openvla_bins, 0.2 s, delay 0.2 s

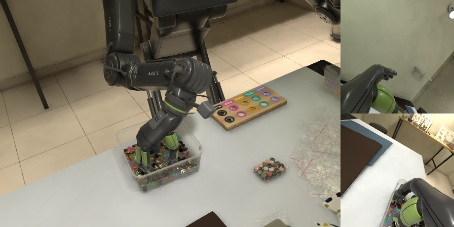R -19 125 742, 14 85 50, -93 29 -24, 21, tips 15 28 124, 24 65 126, 7 65 125, -10 40 66, -21 39 60. L 311 -243 599, -78 52 -36, -55 -29 78, 96, tips 15 12 123, 21 -106 124, 4 -106 125, -13 -107 122, -28 -104 102. Camera 602, -9 -78 -62

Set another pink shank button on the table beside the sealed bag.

129 132 131 128 128 128 22 128 129 128 128 125 128 128 126 128 128 128 128 128 128 128 128 128 128 128 128 128 255 128 128 128 128 128 128 128 128 128 128 128 128 128 128 128
